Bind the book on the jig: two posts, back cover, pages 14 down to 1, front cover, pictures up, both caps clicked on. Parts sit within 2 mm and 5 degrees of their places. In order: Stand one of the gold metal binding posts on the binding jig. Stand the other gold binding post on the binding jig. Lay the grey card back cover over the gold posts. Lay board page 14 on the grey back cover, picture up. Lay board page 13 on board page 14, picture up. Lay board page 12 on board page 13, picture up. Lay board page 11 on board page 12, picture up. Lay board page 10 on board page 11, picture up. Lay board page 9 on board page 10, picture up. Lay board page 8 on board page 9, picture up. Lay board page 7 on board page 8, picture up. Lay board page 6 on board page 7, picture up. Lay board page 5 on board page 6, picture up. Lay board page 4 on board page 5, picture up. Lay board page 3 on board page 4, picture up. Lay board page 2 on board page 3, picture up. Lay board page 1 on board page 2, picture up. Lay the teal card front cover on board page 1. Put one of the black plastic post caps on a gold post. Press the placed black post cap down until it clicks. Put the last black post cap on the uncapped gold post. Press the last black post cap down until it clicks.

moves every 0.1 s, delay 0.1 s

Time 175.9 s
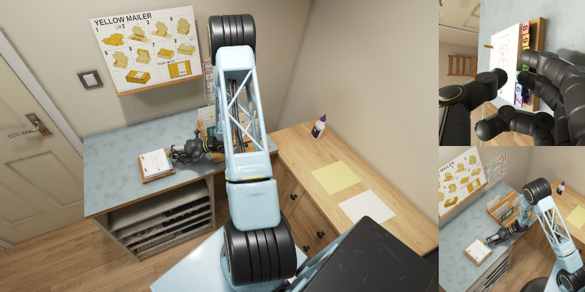C549 R440706415413548509548584526012t500482675i530519678m500518676r470475619e502560391

R508486521515488494500m500499501
R511481527515487494500m500499501e494484488
R513478530514487494500
R515476533514487495500
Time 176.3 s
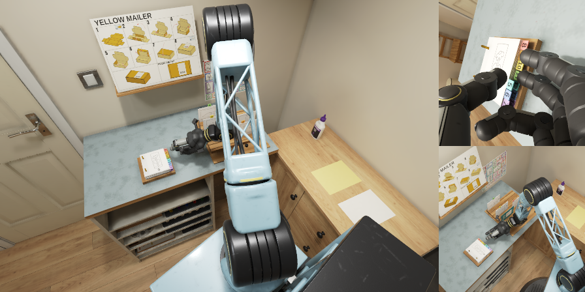C549 R444700424416554505549571550012t500481675i530519678m500517678r470475619e499554387

R517475535514486495500
R521475538514486495500
R522475538514486495500
R525476539514486496500
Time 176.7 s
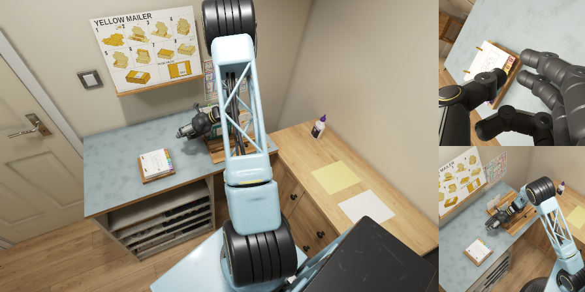C549 R450692436419559500543558569012t500481675i530519678m500517678r470475619e500548383

R526477539513486496500
R527479540513486496500e504505504
R527481540513485497500
R527484541513485497500
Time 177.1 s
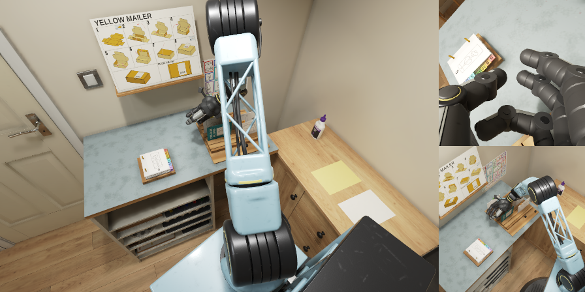C549 R462681454424565495528539588012t500481675i530519678m500517678r470475619e502548383

R527487542513485497500
R525492541513484497500
R524497541512484497500
R522501541512484498500
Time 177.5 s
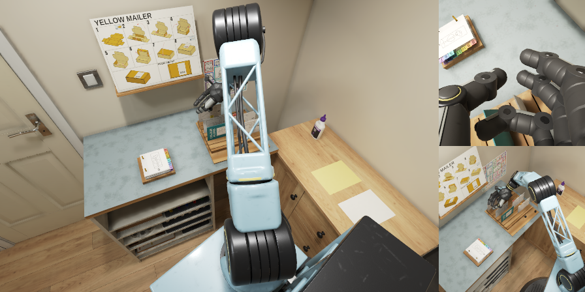C549 R473677470429569490508522597012t500481675i530519678m500517678r470475619e506554388

R520503541512485498500e507533521
R517505539512484498500
R513505537512484498500
R510507530511484499500
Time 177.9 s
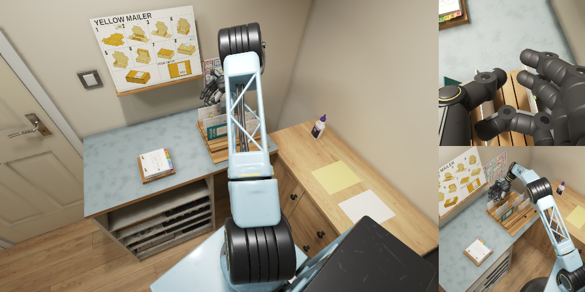C549 R481678486434574486485506599012t500481675i530519678m500517678r470475619e510567396

R507508522510486499500
R503510512507491499500
R500509504
R500506500
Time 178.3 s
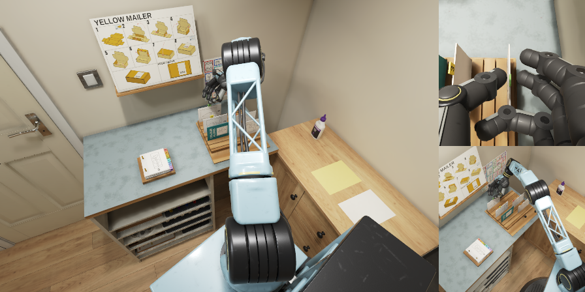C549 R484682494438576483469496595012t500481675i530519678m500517678r470475619e512579402

hold
R499500500500500500500
hold
hold
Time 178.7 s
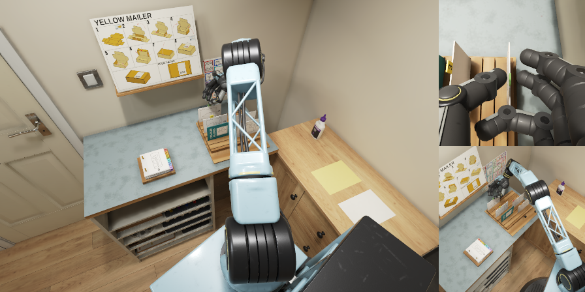C549 R484683494438576483469495595012t500481675i530519678m500517678r470475619e512580402

R500505499
R499510498
R499516499
R499517499
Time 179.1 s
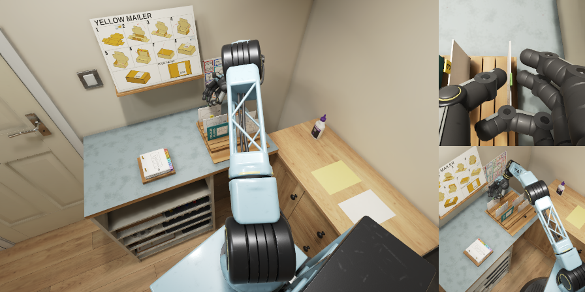C549 R484685494438576483469495595012t500481675i530519678m500517678r470475619e512581403

R500515499
R500511500
R500507500
R500505500
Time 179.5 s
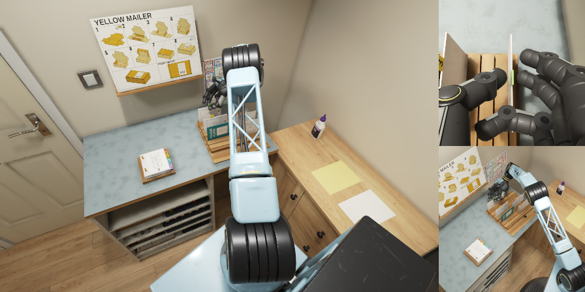C549 R484691494438576483469495595012t500481675i530519678m500517678r470475619e512584404

hold
hold
hold
Rt500515496m500483493
hold
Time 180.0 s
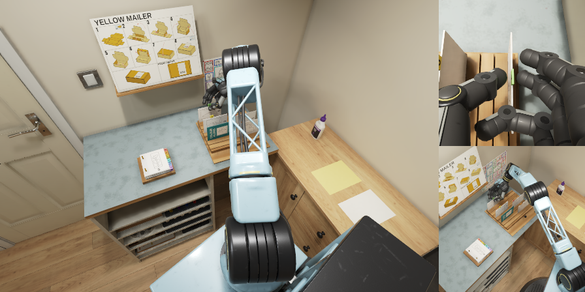C549 R484692494438576483469495595011t500482675i530519678m500516678r470475619e512585404

Rm500487494
Rt500514495m500485492
Rt500516494m500481490
hold
Rm500480489
hold
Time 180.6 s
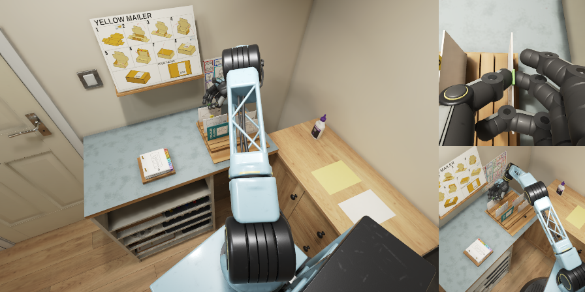C549 R484692494438576483469495595000t500490675i530519678m500510675r470475619e512585404

hold
R500494500
R500487500
R500472500
R500462500499501501500e497480491
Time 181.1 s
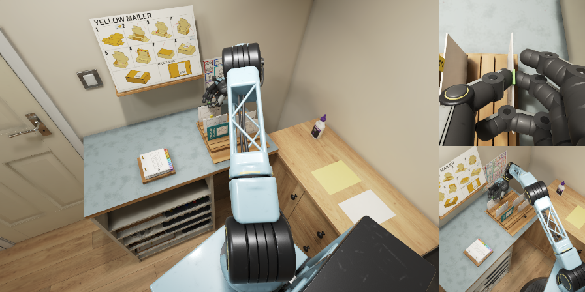C549 R484689494438576483469495595000t500491675i530519678m500510675r470475619e512584404

R500465500496507502500
R500479499493513503500
R502490499491517504500
R501494499490518505500
